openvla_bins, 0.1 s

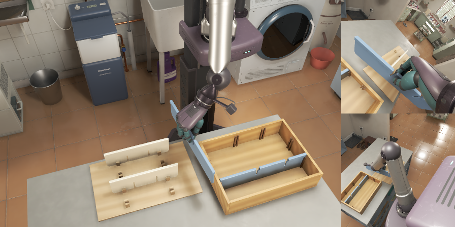R 68 84 1160, 2 67 74, -83 42 -35, 0, tips 15 37 124, 21 52 126, 4 50 125, -13 47 122, -27 48 109. Base. Camera 1106, -3 -67 -74

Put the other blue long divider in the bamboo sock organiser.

139 127 129 129 142 144 0 128 128 128 128 128 128 128 128 128 128 128 128 128 128 128 128 128 128
